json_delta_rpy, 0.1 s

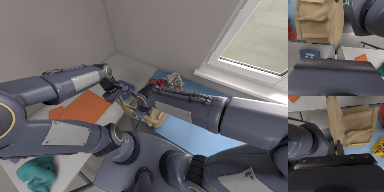R 238 111 1059, 6 20 -98, 98 -21 2, 7. L 266 243 1059, -2 -20 -98, -98 21 -2, 6. Base. Camera 38 23 1555, 53 18 -83, 32 -95 0

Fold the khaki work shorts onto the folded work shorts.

{"right": {"position": {"x": 1.3, "y": -0.1, "z": -2.1}, "grip": 0.05}, "left": {"position": {"x": 1.9, "y": -0.3, "z": -1.9}, "grip": 0.04}}
